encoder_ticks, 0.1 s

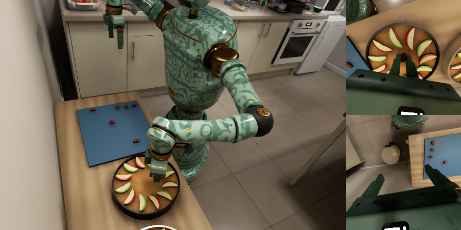R joints 140 43 -101 120 -95 110 -141, 407 -163 271, 0 0 -100, 0 100 0, 110. L joints 87 74 -77 96 120 -107 22, 489 453 76, -1 0 -100, 56 83 -1, 15. Torso joints 225. Base. Camera 730 792 704, -46 -60 -65, -85 50 14
3636,2539,904,3413,964,3296,443,110,3037,2889,1174,3144,3411,826,2300,15,225,0,0,2048

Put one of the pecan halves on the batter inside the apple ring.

3636,2539,904,3413,964,3296,443,110,3026,2886,1176,3130,3396,843,2272,13,225,0,0,2048
